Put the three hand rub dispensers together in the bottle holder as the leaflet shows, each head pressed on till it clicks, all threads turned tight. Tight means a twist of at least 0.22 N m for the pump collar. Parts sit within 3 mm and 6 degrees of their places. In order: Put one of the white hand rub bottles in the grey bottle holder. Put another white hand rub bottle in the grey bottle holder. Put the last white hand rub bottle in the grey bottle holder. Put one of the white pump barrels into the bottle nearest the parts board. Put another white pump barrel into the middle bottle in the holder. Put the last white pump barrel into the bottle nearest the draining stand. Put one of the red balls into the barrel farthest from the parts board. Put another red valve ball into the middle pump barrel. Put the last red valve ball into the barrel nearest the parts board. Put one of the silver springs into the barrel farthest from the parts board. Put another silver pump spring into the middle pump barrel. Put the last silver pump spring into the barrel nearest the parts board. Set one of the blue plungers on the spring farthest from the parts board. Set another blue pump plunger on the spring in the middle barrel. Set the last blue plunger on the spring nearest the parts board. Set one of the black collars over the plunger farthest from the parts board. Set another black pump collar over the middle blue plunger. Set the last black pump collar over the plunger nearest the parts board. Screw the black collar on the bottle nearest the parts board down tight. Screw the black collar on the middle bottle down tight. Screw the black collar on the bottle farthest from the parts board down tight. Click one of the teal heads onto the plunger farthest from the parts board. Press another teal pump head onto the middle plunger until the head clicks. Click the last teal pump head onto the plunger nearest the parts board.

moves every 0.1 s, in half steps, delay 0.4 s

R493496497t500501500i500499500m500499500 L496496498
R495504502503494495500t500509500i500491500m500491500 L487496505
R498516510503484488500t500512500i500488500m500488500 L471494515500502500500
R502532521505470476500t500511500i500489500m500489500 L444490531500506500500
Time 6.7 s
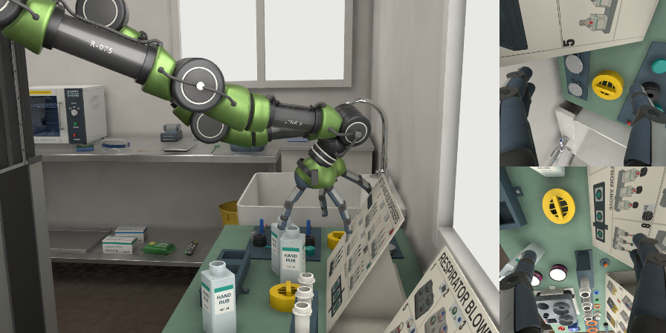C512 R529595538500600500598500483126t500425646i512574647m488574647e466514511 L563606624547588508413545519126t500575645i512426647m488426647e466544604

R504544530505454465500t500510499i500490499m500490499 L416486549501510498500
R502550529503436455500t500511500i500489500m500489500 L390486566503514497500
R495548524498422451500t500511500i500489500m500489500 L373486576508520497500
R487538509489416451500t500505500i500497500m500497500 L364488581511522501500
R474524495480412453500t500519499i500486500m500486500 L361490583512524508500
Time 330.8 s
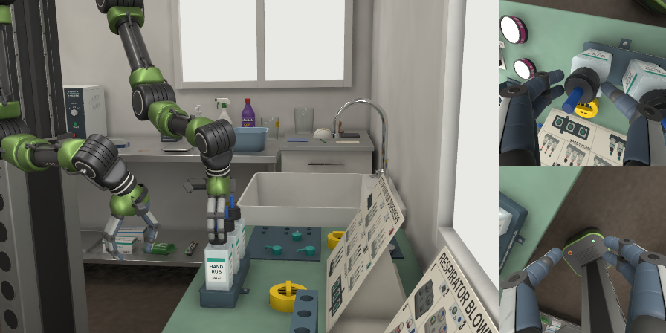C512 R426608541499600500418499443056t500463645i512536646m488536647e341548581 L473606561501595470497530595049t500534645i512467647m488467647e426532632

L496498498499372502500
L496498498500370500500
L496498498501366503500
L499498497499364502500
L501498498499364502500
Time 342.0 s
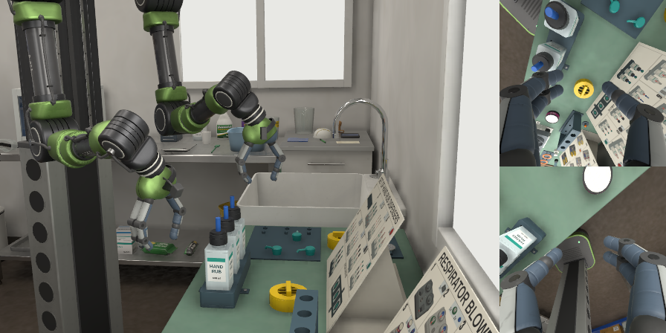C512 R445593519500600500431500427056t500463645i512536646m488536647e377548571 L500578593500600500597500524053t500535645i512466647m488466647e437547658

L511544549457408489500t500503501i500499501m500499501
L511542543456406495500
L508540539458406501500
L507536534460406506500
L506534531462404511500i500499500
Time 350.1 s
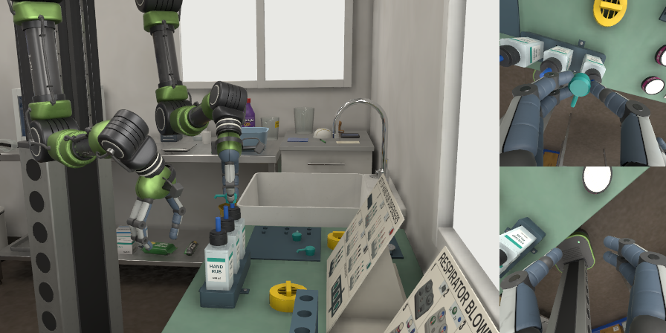C512 R445593519500600500432500427056t500463645i512536646m488536647e376548571 L479583564500600504503504400019t500516643i512480646m488480646e438546653

hold
L498500504
hold
Lt500471485
hold
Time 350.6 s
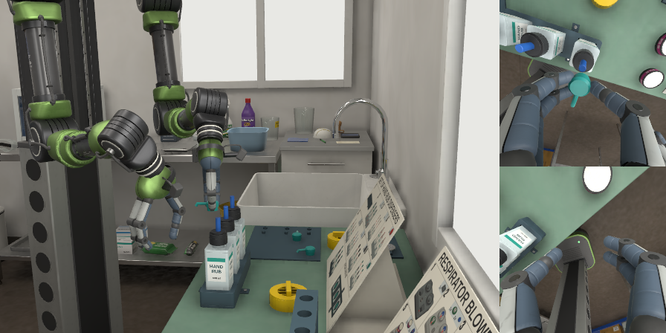C512 R445593519500600500431500427056t500463645i512536646m488536647e376548571 L470586559499600504506504400019t500516643i512480646m488480646e436546653

hold
hold
hold
L505502503503500499500
L510508502505500498500
L514510502507500499500
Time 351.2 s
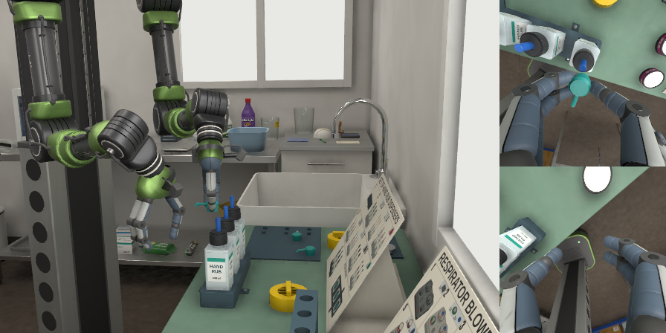C512 R445593519500600500431500427056t500463645i512536646m488536647e376548571 L470587559499600504506504400019t500516644i512480646m488480646e436546653

L515510500507500499500
L513510501507500499500
L506510501
L503510503
L499508502
L499508502
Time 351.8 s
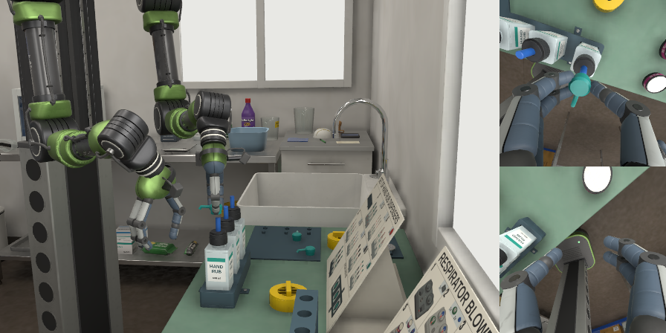C512 R445593519500600500431500427056t500463645i512536646m488536647e376548571 L473588559500600508506508401019t500516644i512480646m488480646e437546651

L499508502
L498510504
L498512504
L498514504t500472486i500530485m500529486
L497516505
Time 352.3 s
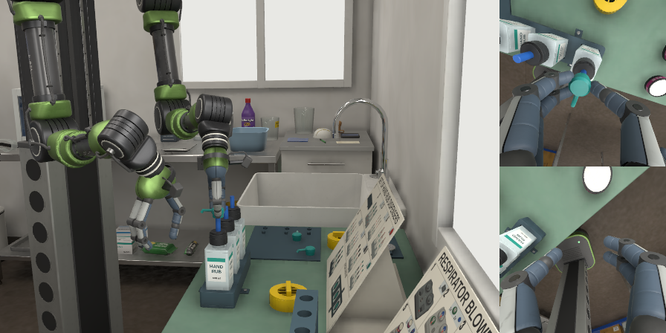C512 R445593519500600500432500427056t500463645i512536646m488536647e376548571 L473590559500599510506510401019t500516644i512480646m488480646e437545650

L499518506
L499520506
L499522506
L497526507
L497526507
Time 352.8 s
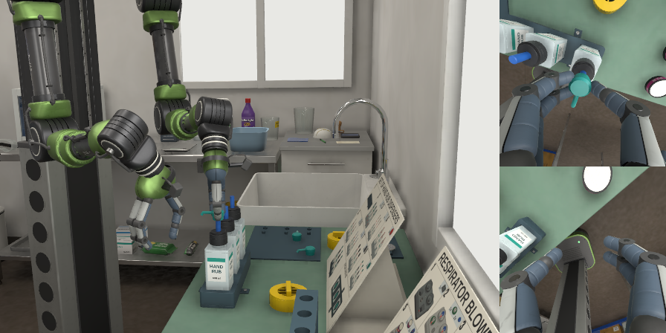C512 R445593520500600500431500427056t500463645i512536646m488536647e376548571 L473592559501600510506510401019t500517644i512481646m488481646e437545650

L496528509t500468481i500526489m500526489
L498532510
L498534510
L498536510
Lt500471484
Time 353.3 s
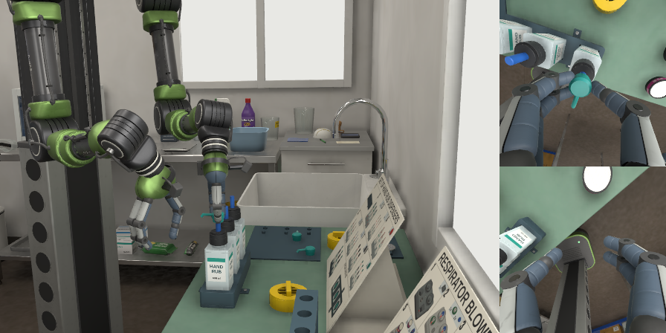C512 R445593520500600500432500427056t500463645i512536646m488536647e377548571 L473594559501600509506509401019t500517644i512481645m488481645e437545650

L497536512
hold
L497526512
L498514510
L498506508
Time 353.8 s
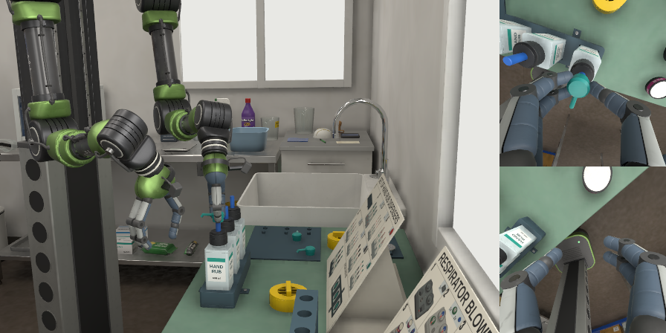C512 R444593520500600500431500427056t500463645i512536646m488536647e377548571 L473594559501600509506509401019t500515642i512479645m488479645e437545650

L500500504
L500498504
hold
L497500505
hold
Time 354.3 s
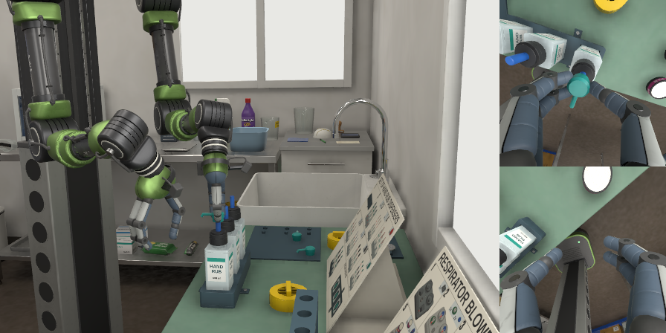C512 R445593519500600500431500427056t500463645i512536646m488536647e377548571 L473594559501600510506510401019t500515642i512479646m488479646e437545650

hold
hold
L499498502t500477489i500522492m500522492
Lt500492497i500508498m500508498
Lt500501500i500499500m500499500
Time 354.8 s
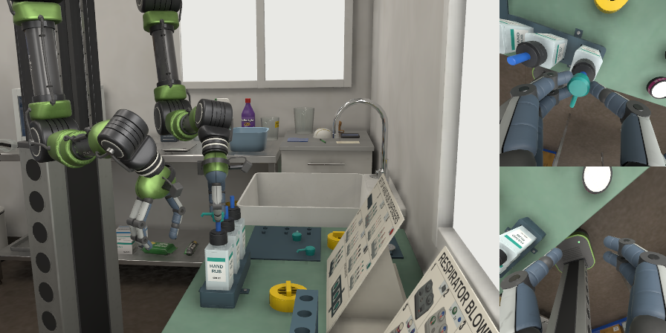C512 R445593519500600500432500427056t500463645i512536646m488536647e376548571 L473593560500599510506510401019t500515642i512479646m488479646e437545650

L499494502t500502500i500498500m500498500
L498482504t500502500i500497500m500497500
L500464504t500503500i500496500m500496500
L505448509t500510501i500494500m500493500
L514442517t500510502m500495500
L533458539i500498500
L554484564498498499500t500504501
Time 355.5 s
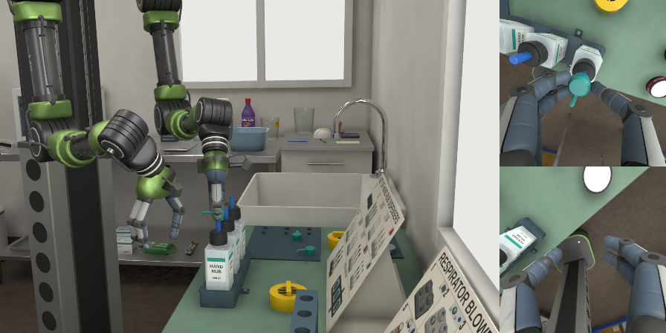C512 R445593519500600500431500427056t500463645i512536646m488536647e376548571 L473592560500600510506510401025t500518643i512476646m488476646e437545650

L576516590t500502501
L590540605497496501500
L598560613497496501500
L600570614497496501500t500501500
L597576610498496499500
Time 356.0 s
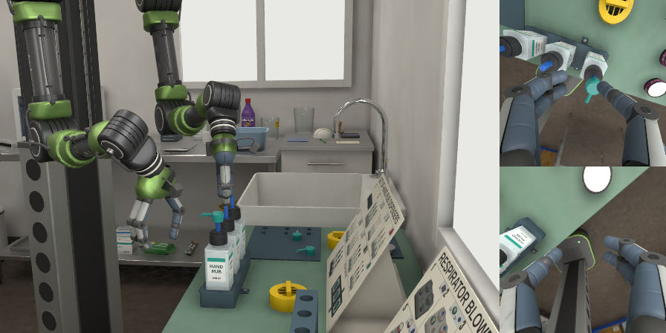C512 R445593519500600500432500427056t500463645i512536646m488536647e376548571 L480584567500600509506509401040t500529645i512471646m488471646e438546652

L595578610498496499500
L594582607498496499500
L594584607498496499500
L594586607498496499500
L592586606497496497500
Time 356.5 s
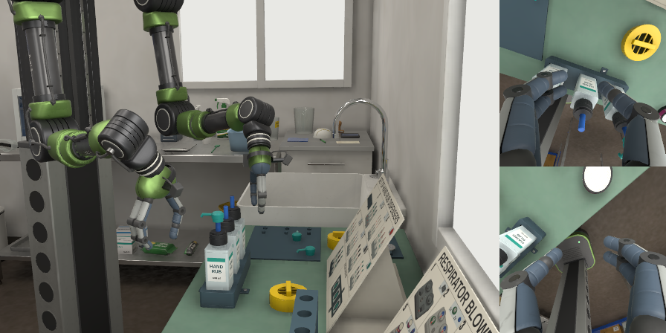C512 R445593520500600500431500427056t500463645i512536646m488536647e376548571 L499596588499600507509507401042t500530646i512471646m488471646e437547663

L590586605499496497500
L585582598499496497500
L572570584
L558556566
L536538545
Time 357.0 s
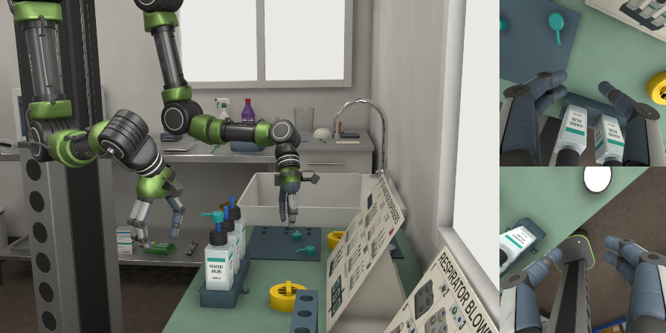C512 R445593520500600500431500427056t500463645i512536646m488536647e376548571 L522616613499600505512505401042t500530645i512471646m488471646e442547665

L522524528
L509510513500500500500
L504502506
hold
hold
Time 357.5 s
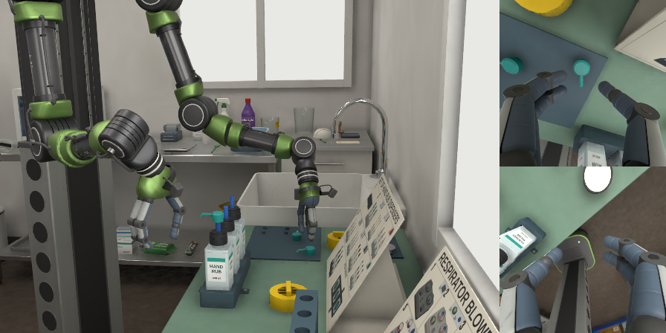C512 R445593520500600500431500427056t500463645i512536646m488536647e376548571 L536630629499600505513505401042t500530645i512471646m488471646e454544665

hold
hold
hold
L496498498
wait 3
L499516497t500497500i500503500m500503500
L501534498t500491498i500506499m500506499
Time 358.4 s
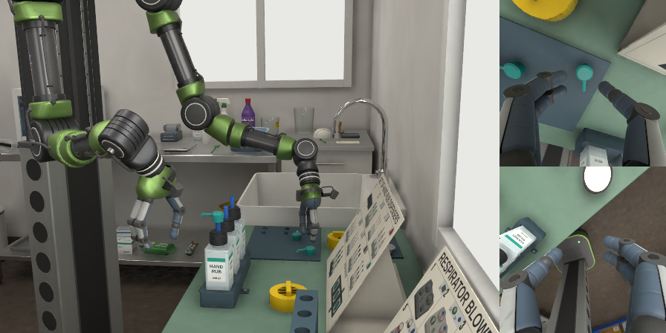C512 R445593520500600500432500427056t500463645i512536646m488536647e376548571 L537631630499600504514505401042t500530645i512471646m488471646e456544665

L501548498t500497500i500502500m500503500
L500552500t500489497i500508498m500508498
L498542499t500502501i500499501m500499501
L497530501t500503501
L499514502499498497500
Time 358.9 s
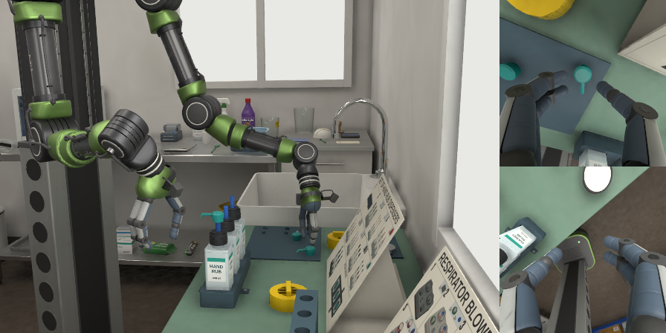C512 R445593520500600500431500427056t500463645i512536646m488536647e376548571 L537633629499600504514505401037t500528645i512473646m488473646e457543664

L497506501
Li500499500
L497498501500500500500
hold
Lt500496500i500505500m500505500
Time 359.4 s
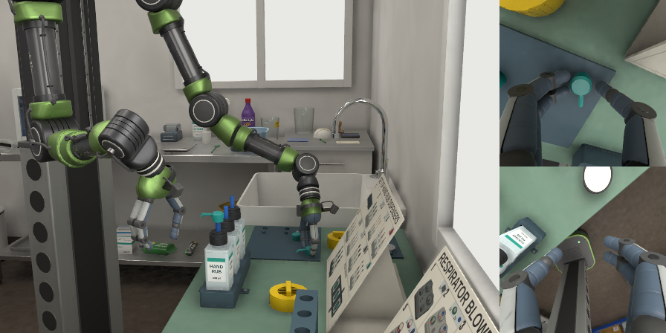C512 R445593520500600500432500427056t500463645i512536646m488536647e376548572 L537642629499600504514504401035t500527645i512475647m488474647e463541663

Lt500495500m500506500
Lt500495500i500505500
Lt500495500i500506500m500506500
Lt500495500i500505500m500506500
Lt500497500i500506500m500506500
Lt500493498i500505498m500505498
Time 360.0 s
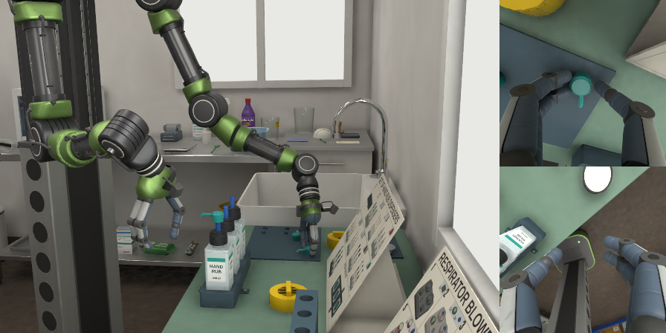C512 R445593520500600500431500427056t500463645i512536646m488536647e376548571 L537642629500600504514504401030t500525646i512477647m488477647e462541663

Lt500479491i500515494m500515494
Lt500467482i500524488m500524488
Lt500465480i500527487m500527487
L500496500i500528486m500528486
L498480499t500468482i500529486
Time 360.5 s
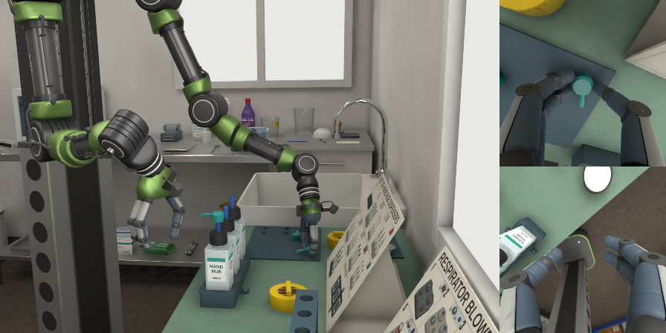C512 R445593520500600500431500427056t500463645i512536646m488536647e376548572 L537642629500600504514504401023t500521646i512481647m488482648e462541663

L496462498
L485442493500502500500
L473426483500506500500
L449412468500510500500
L429400452500512500500
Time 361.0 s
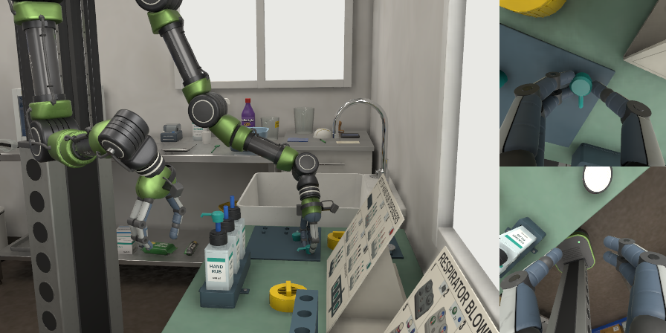C512 R445593520500600500431500427056t500463645i512536646m488536647e376548572 L537640629500600504514504401019t500518644i512481646m488483647e462542663

L412396442500516500500
L403396433500518500500
L397400431499520502500
L394404429499520502500
L391408426499520502500
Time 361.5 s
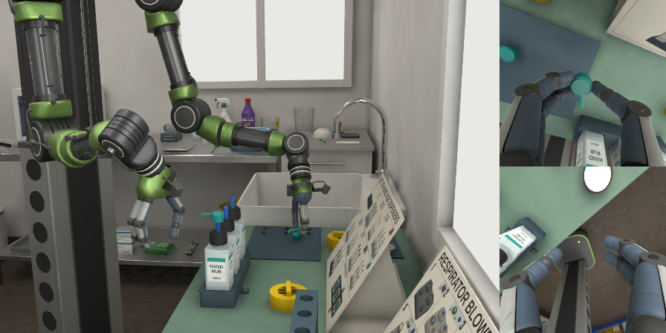C512 R445593520500600500431500427056t500463645i512536646m488536647e376548572 L528623623500600504509504400019t500518644i512481646m488483647e449546665

L389410425499520502500
L388416422499520502500
L386422423499520502500
L386432423500518500500
L391446426499514502500
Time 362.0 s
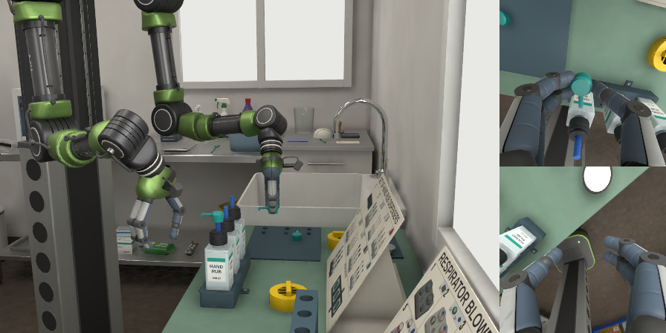C512 R445593520500600500431500427056t500463645i512536646m488536647e376548571 L508604609501600504495504400019t500518644i512481646m488483647e434548668

L408466438499510502500
L428486451499508502500
L452500469
L471506482
L485504493
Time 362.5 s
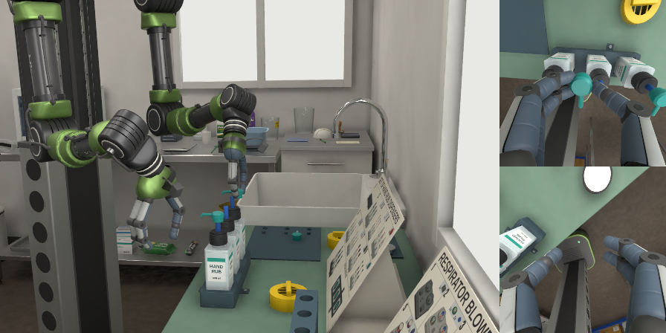C512 R445593520500600500432500427056t500463645i512536646m488536647e376548571 L482587591502600504481505402019t500518644i512481646m488483647e430548670

L492502498
L497500501
hold
hold
hold
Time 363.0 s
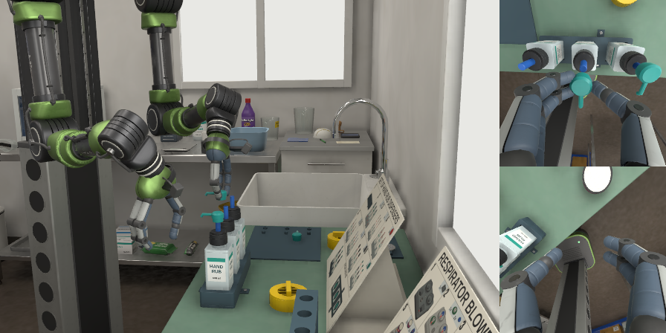C512 R445593519500600500432500427056t500463645i512536646m488536647e376548571 L474586585502600504478504402019t500518644i512481646m488483647e429548670

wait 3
L505504503502500501500
L511508501504502500500
L513510500505502498500
L513510500505502498500t500469483i500530485
L509510500
L506510501503502499500
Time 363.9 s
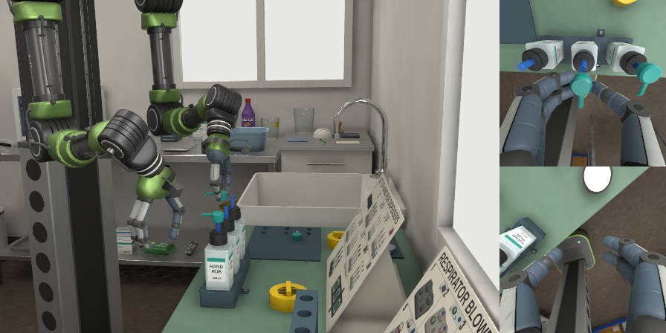C512 R445593520500600500431500427056t500463645i512536646m488536647e376548571 L474587585501600504478504402019t500518644i512481646m488483647e429548669

L502510501
L499510502
L499508502
L499508502
L499510502
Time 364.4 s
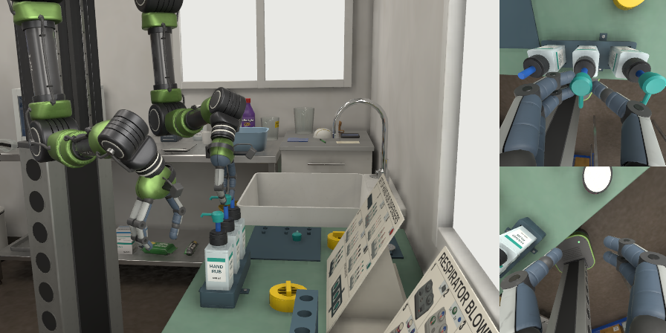C512 R445593519500600500431500427056t500463645i512536646m488536647e376548571 L477589584502600508477508403019t500518644i512482646m488483646e431548667

L499512502
L498514504
L497516505
L497520505
L497522505
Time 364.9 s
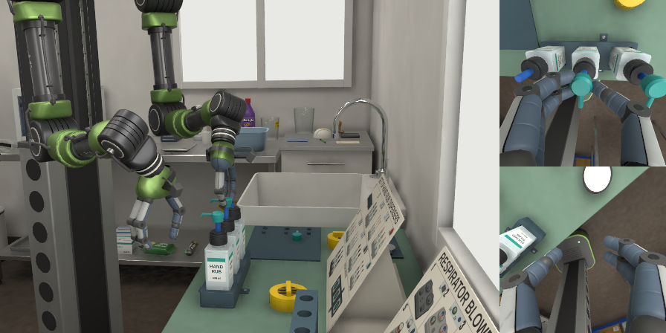C512 R445593520500600500431500427056t500463645i512536646m488536647e376548571 L477591584502600508477508403019t500518644i512482646m488483646e431548667

L497526505
L497528507t500467481i500528487m500527487
L497530507
L497528507
L497530507
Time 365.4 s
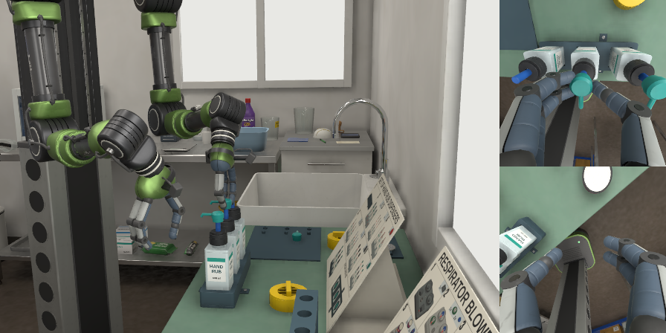C512 R445593520500600500431500427056t500463645i512536646m488536647e377548571 L477592584503600508477508403019t500518644i512482646m488483646e431548667

L498534510t500469483
L498536510
hold
L498536510
hold
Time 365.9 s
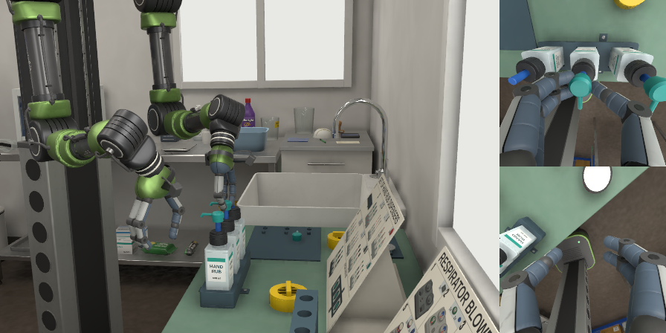C512 R444593520500600500431500427056t500463645i512536646m488536647e377548571 L477594584503600507477508403018t500517643i512481646m488482646e431548668

L498526508
L498516508
L499506506
L500500504
L500500504
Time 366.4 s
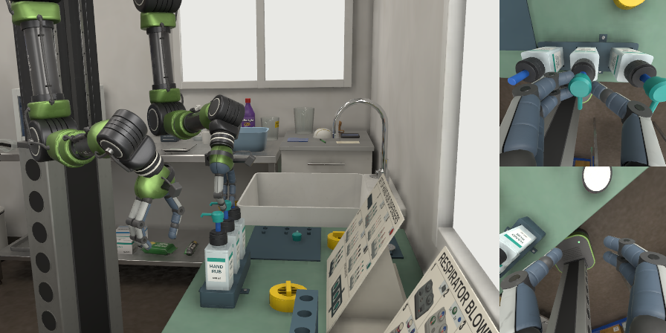C512 R444593520500600500431500427056t500463645i512536646m488536647e377548571 L477594584503600507477508403018t500517643i512481645m488482645e431548668

L498500504
hold
hold
hold
L499500502t500476488i500523491m500522491
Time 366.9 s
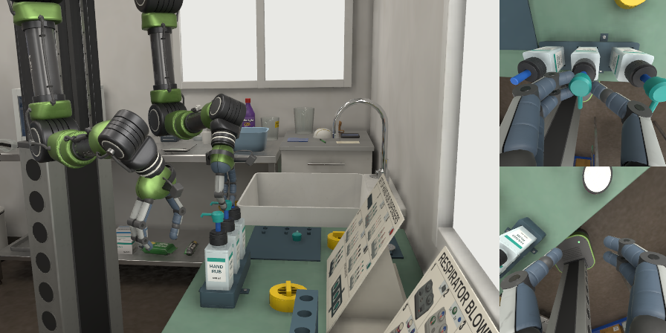C512 R445593519500600500432500427056t500463645i512536646m488536647e377548571 L477593584502600508477509403019t500517643i512481646m488482646e431548667

L499498502t500491497i500508498m500508498
Lt500501500i500499500m500499500
L499496502t500502500i500498500m500498500
L499484502t500503500i500497500m500497500
L501468503t500503500i500496500m500496500
L504450506500504500500t500509501i500493500m500491500
L507442514500510500500t500508502m500493500
L521454536500522500500
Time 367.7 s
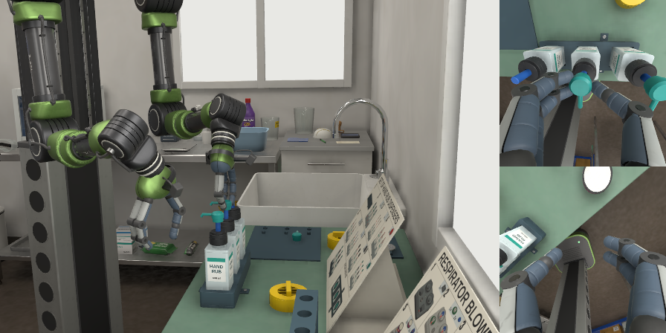C512 R445593519500600500431500427056t500463645i512536646m488536647e376548571 L477593585502600508477509403023t500519643i512479646m488480646e431548667

L537476559500536500500t500503501
L555508587496552498500
L566532605494564495500t500501500
L574552617491570485500
L573562619490570473500
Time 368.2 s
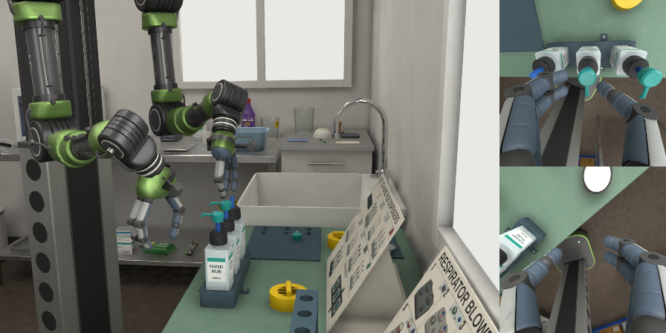C512 R445593519500600500431500427056t500463645i512536646m488536647e376548571 L478584587503600508471508405039t500528645i512472647m488472646e432548666

L571570618493574466500
L570574616500578461500
L566574610510584463500
L564574604519590467500
L562572599527592475500
